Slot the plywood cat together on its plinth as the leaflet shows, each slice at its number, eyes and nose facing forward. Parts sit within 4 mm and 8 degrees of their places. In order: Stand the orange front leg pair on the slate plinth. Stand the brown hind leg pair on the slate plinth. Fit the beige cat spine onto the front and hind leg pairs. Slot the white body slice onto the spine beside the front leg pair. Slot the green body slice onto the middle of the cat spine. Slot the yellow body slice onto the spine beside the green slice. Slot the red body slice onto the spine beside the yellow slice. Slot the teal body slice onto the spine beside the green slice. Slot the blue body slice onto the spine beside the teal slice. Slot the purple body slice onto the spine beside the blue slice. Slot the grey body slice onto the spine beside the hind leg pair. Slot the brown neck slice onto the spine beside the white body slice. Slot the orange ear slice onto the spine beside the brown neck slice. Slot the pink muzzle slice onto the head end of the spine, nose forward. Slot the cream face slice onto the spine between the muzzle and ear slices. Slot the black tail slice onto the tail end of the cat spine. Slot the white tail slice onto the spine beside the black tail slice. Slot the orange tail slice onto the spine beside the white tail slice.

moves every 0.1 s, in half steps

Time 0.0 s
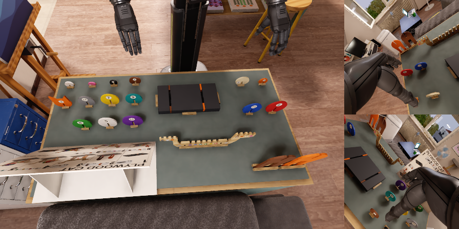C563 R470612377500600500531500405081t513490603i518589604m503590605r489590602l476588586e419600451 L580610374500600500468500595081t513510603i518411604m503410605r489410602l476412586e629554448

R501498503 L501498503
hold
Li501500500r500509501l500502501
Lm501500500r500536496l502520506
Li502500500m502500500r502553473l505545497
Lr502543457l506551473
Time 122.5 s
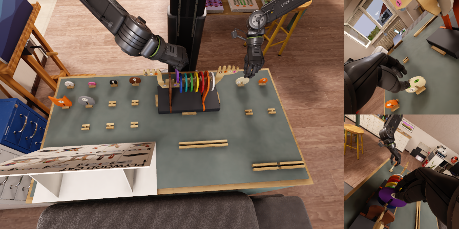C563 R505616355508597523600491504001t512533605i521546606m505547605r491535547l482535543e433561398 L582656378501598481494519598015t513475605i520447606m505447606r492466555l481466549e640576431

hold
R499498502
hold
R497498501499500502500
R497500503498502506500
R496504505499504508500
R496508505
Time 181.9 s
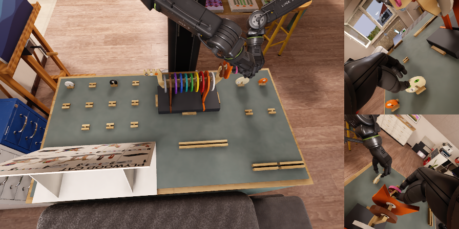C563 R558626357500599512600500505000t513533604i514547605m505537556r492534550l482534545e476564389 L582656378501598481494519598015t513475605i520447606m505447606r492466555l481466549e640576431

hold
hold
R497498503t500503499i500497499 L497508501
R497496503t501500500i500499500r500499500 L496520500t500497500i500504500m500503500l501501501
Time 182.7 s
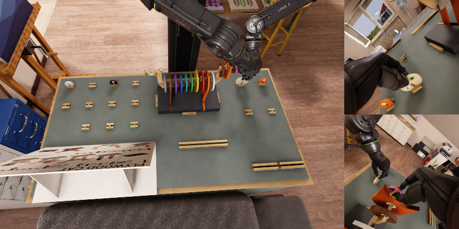C563 R558626357500599512600500505000t512530604i514549605m505537556r492534549l482534545e476564389 L582661378501598481494519598004t513470605i520453606m505453606r492466555l482467550e639579431

R499484504m500500502r500500501l500500501 L499504504t500498499i499504499m500502499
R497472503t500497500m500499503r500499502l500500502 Lt501493498i499504498m500502498r500500499l500500499
R494460504500504500500t500497500i500502500m500499503r500498503l500500502 L497500501t501487495i498505497m500504497r500500497l500500498
R485452505500510500500m500499503 L497496501t502484494i499504497m500505497
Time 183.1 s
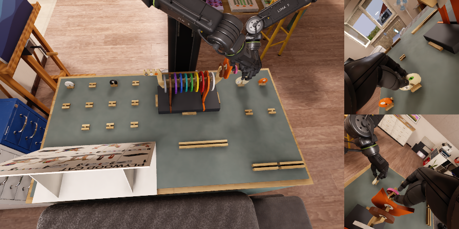C563 R558622357500599512600500504004t512527604i513552605m505536559r492533551l482534547e475561388 L582661378501598482494519598002t512470605i520456606m505455605r492466554l482467549e639580431

R460448510498520499500m500500502r500500502l500500501e436450492 L497486501l501500498
R428452514496528499500m500500502l500500501e402438498 L497476501498502499500i499506496r500500498l501499498
R398462520496534499500r500501503l501499503e379434508 L496466500500510500500t502487495i498507497m499506497r500500498
R379474523496538499500m500501501e374436519 L494458500500520500500e509480506
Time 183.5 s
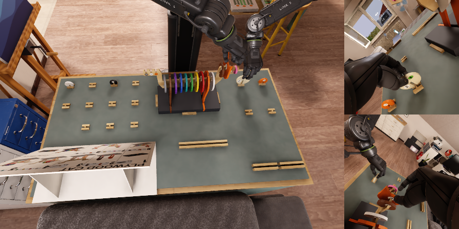C563 R548613358502600510599499489006t512526604i513553605m505536561r492533554l482534549e459551388 L582658378501598481496519598001t513468604i521454605m505454605r492466552l483467547e640577431

R371486526496540500500m500501501l500500501e378438531 L490452498504530500500r500500498l500500498e522458509
R369492527497540501500l500499500e385440540 L488444493506536500500e521452506
R370496528497540501500 L487440490509538499500
R369500527497540501500 L483442489512538498500r500499498l500500498
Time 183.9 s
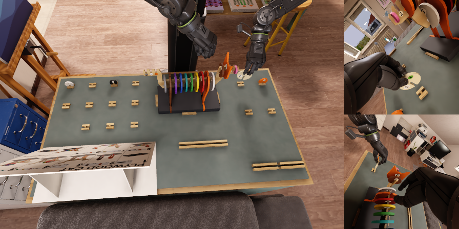C563 R524612362504600506593498464006t512526604i513553605m505537562r492534556l482533550e438539394 L580649377498599485516515598001t513468604i520454606m505454605r492466550l482467545e644569433

R369500527497540501500 L481442488512538496500
R369500527497540501500 L479442487512538496500
R369504527496542500500 L477442487512538496500
R369510526496542500500e404518591 L477442489512540496500r500499499l500499499
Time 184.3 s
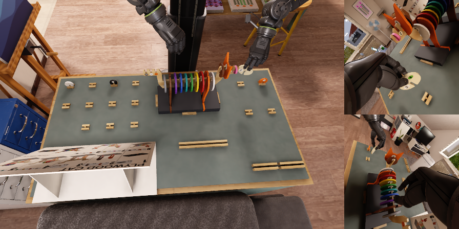C563 R501612367506600503581497442006t512526604i513553605m505537562r492534556l482532550e418537408 L576639374498600494539507592001t513468604i520454606m505454605r492465548l482466543e645562432

R371522526496542500500 L477440489510540496500
R376534524497540501500 L477438487509542495500
R381550524497540503500e433560598 L475438486503542497500
R386562521497540503500 L475438486503544499500
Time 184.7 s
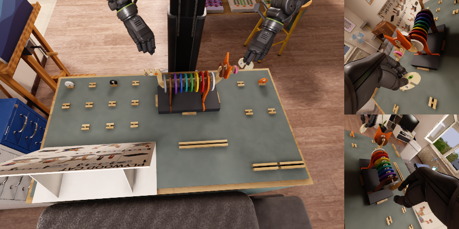C563 R479617370506600499564495423006t512526604i513553605m505537562r492534556l482532550e403544426 L572628372500600499562501579001t513468604i520454606m505454605r492464547l482466543e645555429

R392574522495542502500 L475440486499542502500
R401584521495542502500 L475440486497542503500
R408590519495540502500 L475444488495540507500e492470482
R411592518496540500500 L475446486494540510500
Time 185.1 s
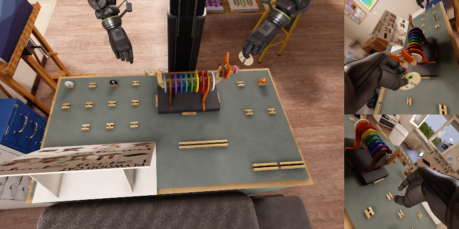C563 R460632374505600494542493409006t512526604i513553605m505537562r492534556l482532550e397554439 L567617369498600498580503560001t513468604i520454606m505454605r492464547l482466543e644550426

R411592518496540500500 L476448484493540512500
R413590517495540502500 L474450483493540512500
R422584516495536502500 L469452481495538513500
R432572514496532500500 L465458480495538513500
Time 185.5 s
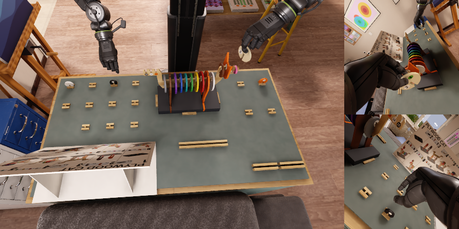C563 R444648376503600491519491402006t512526604i513553605m505537562r492534556l482532550e397560445 L562608365490599496592511538001t513468604i520454606m505454605r492464547l482466543e642548422

R448556512496524500500 L460466476495538513500
R462538509497518501500 L458478475497538512500
R481520505 L463496479499536508500
L475514486500530506500t501488496r499499499l500499500
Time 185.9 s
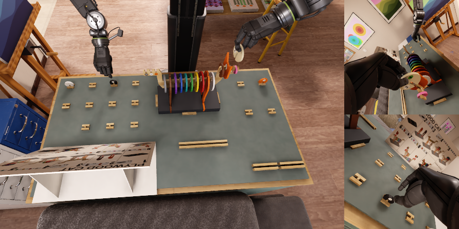C563 R436657378501599489507489401006t512526604i513553605m505537562r492534556l482532550e397564446 L555604361482598497597518516001t513468604i520454606m505454605r492464547l482466543e637550415

L488526493499520504500
L496526499
L501518503498504499500
hold
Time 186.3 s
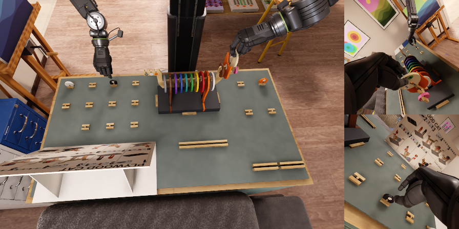C563 R436657378501599489506489401006t512526604i513553605m505537562r492534556l482532550e397564446 L553608359480598499598520507001t512468604i520454606m505454605r491464547l481465542e634553412

hold
hold
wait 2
R504500501
L503498503
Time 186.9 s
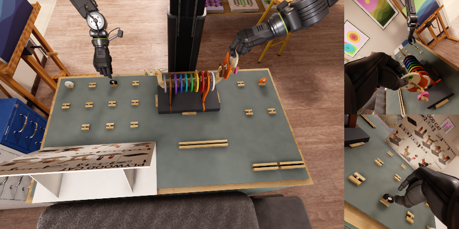C563 R436657377501599489506489401006t512526604i513553605m505537562r492534556l482532550e397564446 L553608359481598498598519506001t512468604i520454606m505454605r491464547l481465542e634553411

hold
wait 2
Ri500501500
Rt500496501i500506501m500500504
Rt500485502i500517502m499504519
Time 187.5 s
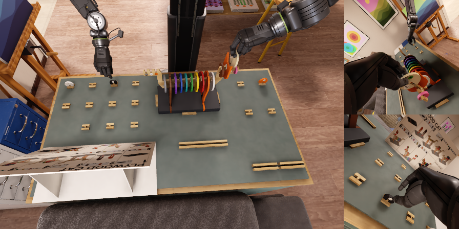C563 R437657377501599489506489401008t512525605i513554606m506537563r492534556l482532550e397564445 L553608360481598498598519506001t512468604i520454606m505454605r491464547l481465542e634553412

Rt500473501i502527501m498523536
Rt501470498i505527498m498546536
Rt501478497i507519497m499544522
Rm502531506
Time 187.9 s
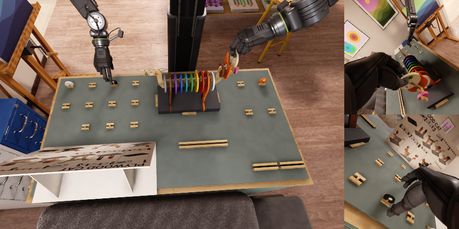C563 R437657377501599489506489401073t513494605i517584606m503576605r492534556l482532550e397564445 L553608360481598498598519506001t512468604i520454606m505454605r491464547l481465542e634553412

Rm502514500
hold
Rt500502501i500497501m501497500
Rt500507501i500491501m500490500 L499498502500500496500e496490494
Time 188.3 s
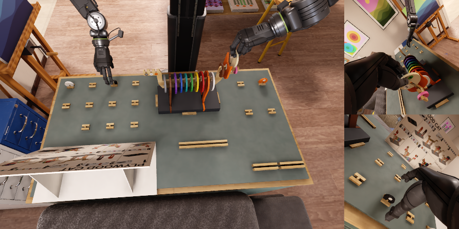C563 R437657377501599489506489401081t513490603i520588605m505589605r492534556l482532550e397564445 L553608360481598498598519506001t512468604i520454606m505454605r491464547l481465542e634553412

Rt500511501i500488500m500488500 L500498500497500492500e495482491
Rt500511501m500488500e500498494 L500500500496500488500
Ri500496498m500488500 L502502501496498488500
Rt500504499i500494499m500488500 L502504501
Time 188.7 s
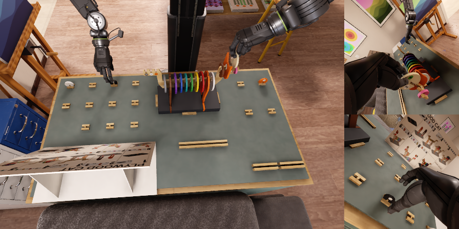C563 R437657377501599489506489401058t513503606i520575605m505573605r492534556l482532550e397564445 L554608359487599497599513506001t512468604i520454606m505454605r491464547l481465542e633550410

Rt499504498i500489500m500488500 L501510503
Rt499507499i500488500m500488500 L501512503
Rt500510500i500488500m500488500 L501512503
Rt500511500i500488500m500495500 L501512503
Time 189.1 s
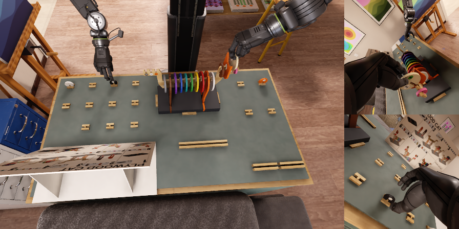C563 R437657377501599489506489401037t512510605i520562605m505558606r492534556l482532550e397564445 L554610359488599496599512507001t512468604i520454606m505454605r491464547l481465542e633550410

Rt500511500i500495500m500496500 L501512503498500499500
Rt500511500i500495500 L501512503
Rt500502499m500497499l500501500 L501512503
Rt500504499i500495499m500496499r500500498l500501499 L501512503
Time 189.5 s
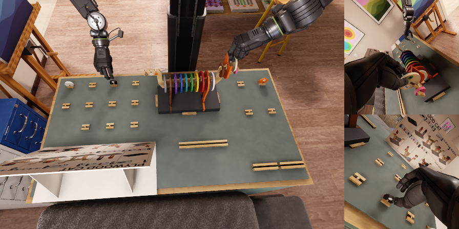C563 R437657377501599489506489401020t513522605i520554605m505554605r492534556l482532550e397564445 L554613359489599496599512507001t512468604i520454606m505454605r491464547l481465542e633551410

Rt500504500i500499500m500499500r499500500l500501500 L501512503
Rt500504500i500499500m500499500 L501512503
Rt500500501i500501500m500502500r500500501l500500501 L501512503
Rt500501500i500501500 L501512503
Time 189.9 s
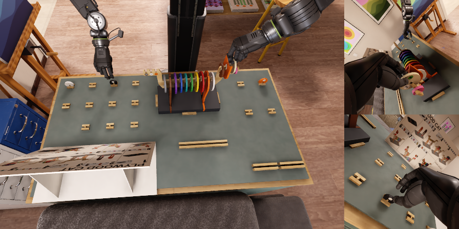C563 R437657377501599489506489401015t513525604i520552605m505552605r491533555l482533550e397564445 L554615359489599496599512507001t512468604i520454606m505454605r491464547l481465542e633553409

L499512502
L499512502
L501512503
hold
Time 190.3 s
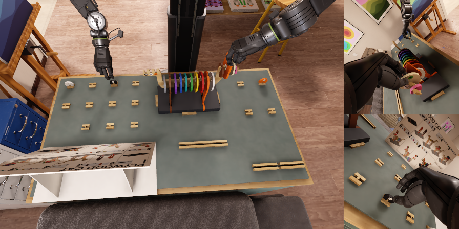C563 R437657377501599489506489401016t513525604i520553605m505553605r492534556l482533550e397564445 L554618359489599496599512507001t512468604i520454606m505454605r491464547l481465542e632554409

hold
L501500503
hold
hold
R500510500 Lt501494498i499504499m500503499
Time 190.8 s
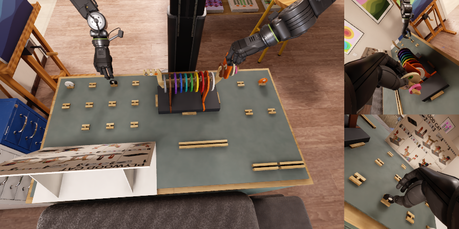C563 R437657377501599489506489401016t513525604i520553605m505553605r492534556l482533550e397564445 L554618359489599496599512507001t512468604i520454606m505454605r491464547l481465542e632554409

R501522498 L503498503t500499500i500501500m500500501
R499532497500502500500 L504498501t500501500i500499500m500499500
R500534500t500503500i500498500m500498500 L504498501t500501500i500498500m500498500
R500534500t500505500i500496500m500496500 L504496501t500502499i500497499m500497499
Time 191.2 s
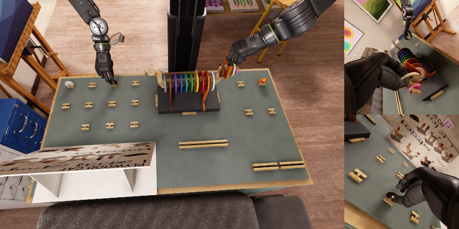C563 R436663377501599489505489401013t513527604i520552605m505552605r492534556l482533550e398567443 L554618359489599496599512507005t512470605i520452606m505452606r491464547l481465542e632554409

R501530503i500495500m500496500 L501492503t500502500i500497500m500497500
R501520503t500504500i500495500m500496500 L501484503t500503500i500495500m500497500r500500501l500500501
R501510503t500504500i500495500m500496500 L501474503i500497500r500501504l500501503
Rt500504500i500495500m500496500 L505468504500496500500t500503500i500497500m500497500r500501503l501503503
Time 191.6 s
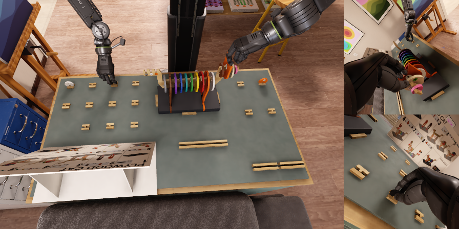C563 R436666377501599489505489401004t513531605i520547606m505548605r492534556l482533550e400569441 L554615359489599496599512507012t512473604i520448606m505449605r491464549l481465544e633553410

R501502503t500499500i500499500m500495500 L509468506500490500500r500501504l501503504
Rt500504498i499498499m500499499 L523484511500480500500t501501500i500499500r500500503l501501504
R501496503t501511496i498496498m500498498r500500498l500500498 L538504517502472501500r500501505
R501486503t502516494i498494497m500497497 L551524523502464501500r500501503l500499502
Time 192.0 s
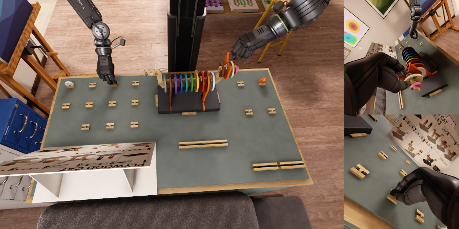C563 R436666377501599489505489401002t513532604i520546605m505547605r492534555l482533549e400570441 L559613361489599495597512520015t513474604i520447606m505447605r491465554l482467549e637551414

R501472503499496502500t502514495m500495497r500500497l501500498 L555536524502458501500r500501502l500500501e533496547
R504460500500488500500i499493497l501501498 L555544524500456500500l500500501e529498546
R508448497500480500500t501512496r500500498 L553548523500456500500e526496543
R514438493504472500500r500500498l500500498 L553550523500456500500e522506541
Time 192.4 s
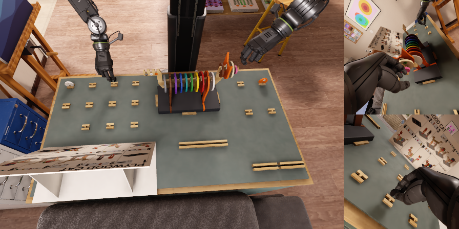C563 R437659376501599490514490401002t513532604i520546605m506547605r492534552l482534547e398565443 L569622365491599492588512546015t513474604i520447606m505447605r491466555l482467550e642551423

R522428489506466500500 L551550523502456501500
R527422485508462501500r500500498l500500498 L551550523501456503500
R530420484511460504500 L551550523502456501500
R533422483513460505500r500500498l500501498e501444477 L553548523500456500500
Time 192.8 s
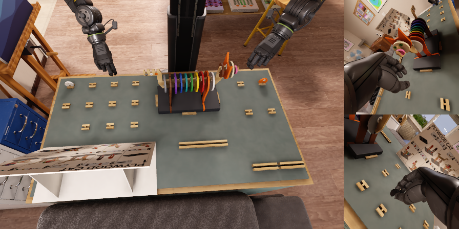C563 R442645374501600496536496407002t513533604i520546605m506547605r492533550l482534545e396556443 L578631368492599491572511568015t513474604i520447606m505447605r491466555l482467550e646554431

R533422483513462505500e503448475 L554550521500456500500
R533424483512462507500e507454477 L552550521500456500500
R535424484512460507500r500501499l500501499e507466477 L551550523500454500500e503518520
R536422484510458506500e506478481 L551548523500454500500e506518528
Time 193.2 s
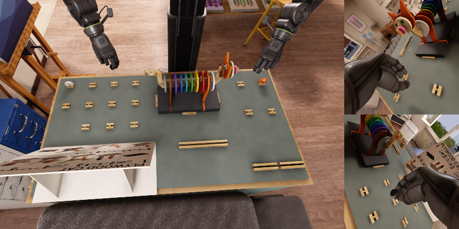C563 R447632370497600503557504418002t513533604i520546605m506547605r492534548l482535543e397548439 L588640372495599490550511586015t513474604i520447606m505447605r491466555l482467550e648558438

R538420485509458506500e506486481 L552548521500454500500
R538416485506456502500e505490483 L551550523500456500500
R538416485502456501500t502512496r499501499 L551550523500456500500
R538416485499456497500 L549550522500456500500
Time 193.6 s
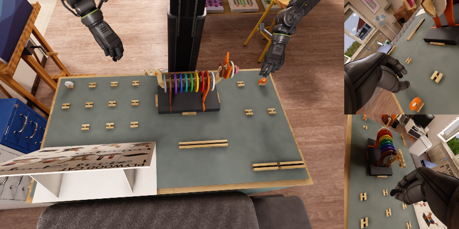C563 R454617367494600504577508437002t513532604i520546605m506547605r492535547l482536543e398546436 L597650376498599490525511596015t513474604i520447606m505447605r491466555l482467550e649562442

R536418484498458495500 L549550522500456500500
R535420484497458492500 L544544520500460500500
R535426484496460490500 L538538517500464500500
R540440481494460487500 L529528514500474500500
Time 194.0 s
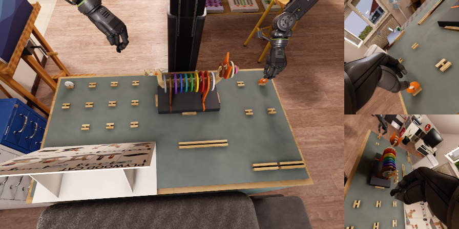C563 R461603364498600501591502459002t513532604i520546605m506547605r491535547l482536543e400543432 L605658379500599489500511599015t513474604i520447606m505447605r491466555l482467550e648565443

R547460480495462485500 L522520511500482500500
R556490473495462485500 L512510507500490500500
R561516471497462486500e541512430
R562534469498462488500
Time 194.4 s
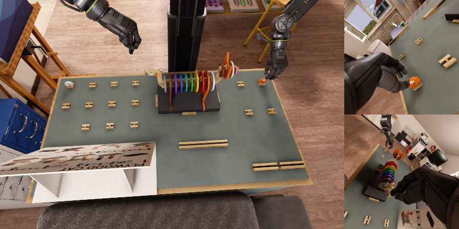C563 R471601359507600500598493482002t513533604i520546605m506547605r491535547l482536543e405544423 L607659380500599489494511599015t513474604i520447606m505447605r491466555l482467550e648566443

R559542470497462490500 L499500502
R547546478499466493500
R531548487498472495500
R515542495499482497500
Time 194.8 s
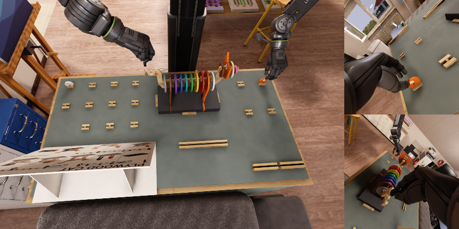C563 R480610354511599501599489503002t513533604i520546605m506547605r491535547l482536543e413549412 L607660380500599490494510599015t513474604i520447606m505447605r491466555l482467550e648566443

R504534500498490499500
R501520503
hold
hold
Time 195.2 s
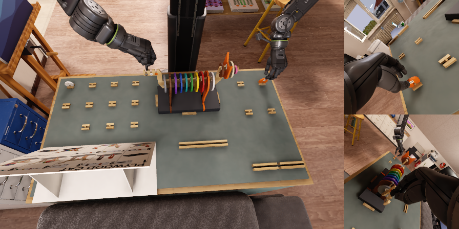C563 R480613354511599501599489506002t513533604i520546605m506547605r491535547l482536543e415552410 L607660380500599490494510599015t513474604i520447606m505447605r491466555l482467550e648566443

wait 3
R497498503
hold
L497500501
hold
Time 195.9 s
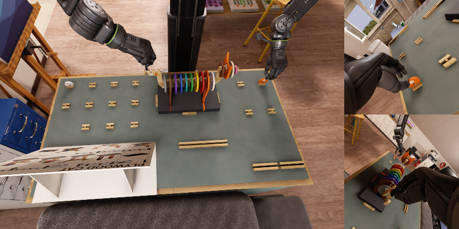C563 R480613354511599501599489505002t513533604i520546605m506547605r491535547l482536543e415552411 L607660380500599490494510599015t513474604i520447606m505447605r491466555l482467550e648566443

Rt502512495i499494498m499494497r500501500
hold
hold
R497500503499500502500
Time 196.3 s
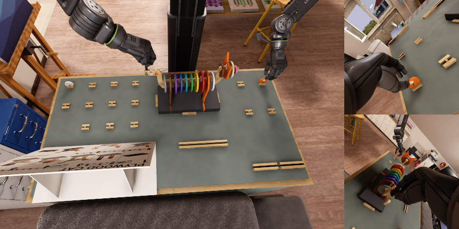C563 R480613354511599501599489505002t513533604i521546605m505547605r491536547l482536543e415552411 L607660380500599490494510599015t513474604i520447606m505447605r491466555l482467550e648566443

R494500504499500508500
R494502504500500511500
R497506503
R499510504
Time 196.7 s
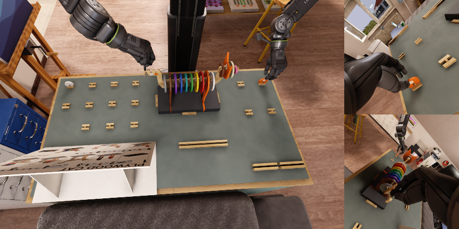C563 R479614354506600501600494505002t513533604i521546605m505547605r491536547l482536543e415551410 L607660380500599490494510599015t513474604i520447606m505447605r491466555l482467550e648566443

R501512503
R499510502
R499510502
R499510504e504500495
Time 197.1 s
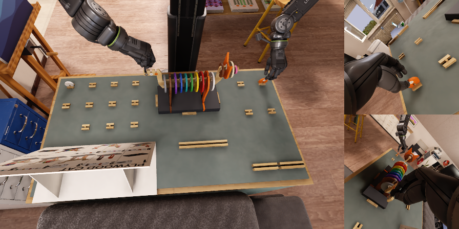C563 R479616354506600501600494505002t513533604i521546605m505547605r491536547l482536543e415552410 L607660380500599490494510599015t513474604i520447606m505447605r491466555l482467550e648566443

R500510504
R499510502
R499510502
R499512502
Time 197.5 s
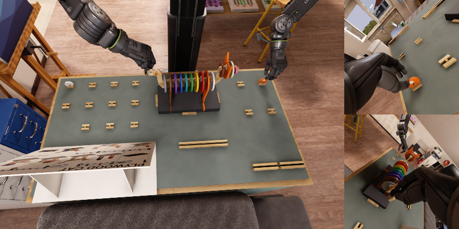C563 R479618354506600501600494505002t513533604i521546605m505547605r491536547l482536543e416552409 L607660380500599490494510599015t513474604i520447606m505447605r491466555l482467550e648567443

R499510502
R499508504
R499504504
hold
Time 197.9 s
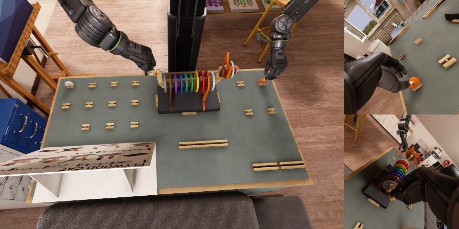C563 R479620354506600501600494505002t513533604i521546605m505547604r491536547l482536543e416553409 L607660380500599490494510599015t513474604i520447606m505447605r491466555l482467550e648567443

hold
Rt501506498i499497499m500497499
R497500501t500501500i500499500m500499500
R497498503t500499500i500501500m500501500
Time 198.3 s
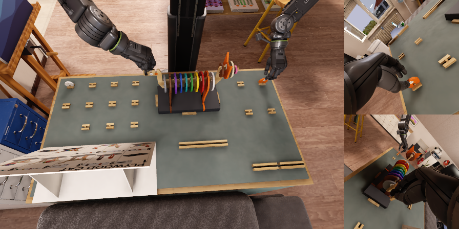C563 R479620354506600501600494505003t513532604i521547606m506547604r491536547l482536543e416553409 L607660380500599490494510599015t513474604i520447606m505447605r491466555l482467550e648567443

R497498503t500499500i500502500m500502500
R497498503t500498500i500503500m500503500
R497494501t500498500i500503500m500503500
R499484502i500503500
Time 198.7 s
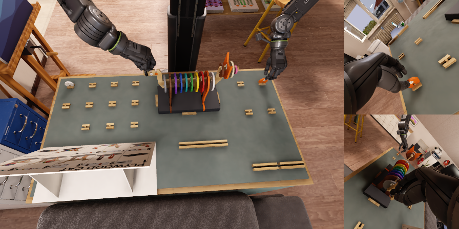C563 R478620354506600501600494505008t513529604i521550606m505550604r491536547l482536543e416553410 L607660380500599490494510599015t513474604i520447606m505447605r491466555l482467550e648567443

R499472502t500498500i500503500r500500501l500499503
R494464504498504499500t500497500m500502501r500498505
R484464507498510499500i499502500m500502501r500499504l500499503
R461480512500520500500
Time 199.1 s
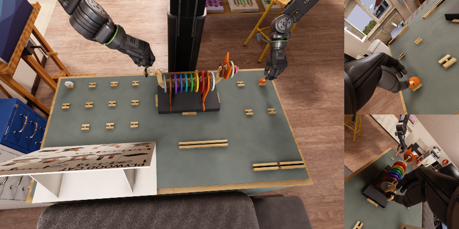C563 R477614355506600500600494503013t513526604i520553605m505552605r491534551l481534546e414551411 L607660380500599490494510599015t513474604i520447606m505447605r491466555l482467550e648567443

R438500516500530500500m500501500r500500502l501498503e459488548
R418522521499538497500
R409536522499542497500r500500502l501499502
R406546525501544498500r500500502l500500502
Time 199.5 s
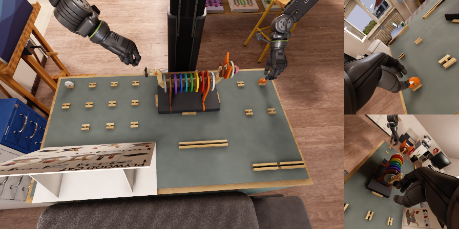C563 R465617357507600498598493481015t513526604i520553605m506553605r491534553l482533549e406550422 L607660380500599490494510599015t513474604i520447606m505447605r491466555l482467550e648567443

R409548524500544500500
R409550524500544500500
R411548523498544499500r500500501
R409548522498544499500e478506556
